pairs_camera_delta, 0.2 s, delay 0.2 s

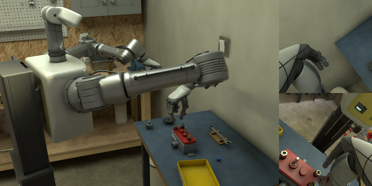R 174 113 1242, 5 93 37, -93 17 -31, 10, tips 15 31 134, 16 69 136, 7 47 80, -11 43 71. L 87 -55 1503, 3 93 37, -96 13 -23, 67, tips 12 -9 134, 26 -92 136, 6 -93 136, -11 -44 71. Base. Camera 692, -4 -93 -37

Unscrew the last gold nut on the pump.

R: position x=-8 y=+1 z=-4 rotation rx=+2.1 ry=+30.5 rz=+12.6 grip=+1 thumb thumb_x=+0 thumb_y=+0 thumb_z=+0 index index_x=+0 index_y=+0 index_z=+0 middle middle_x=+0 middle_y=+0 middle_z=-1 ring ring_x=+0 ring_y=+0 ring_z=+0 | L: position x=+0 y=+0 z=-1 rotation rx=+0.1 ry=+0.0 rz=+0.1 grip=-1 thumb thumb_x=+0 thumb_y=+0 thumb_z=+0 index index_x=+0 index_y=+0 index_z=+0 middle middle_x=+0 middle_y=+0 middle_z=+0 ring ring_x=+0 ring_y=+0 ring_z=+0 | base forward=+0 left=+0 turn_left=+0.0
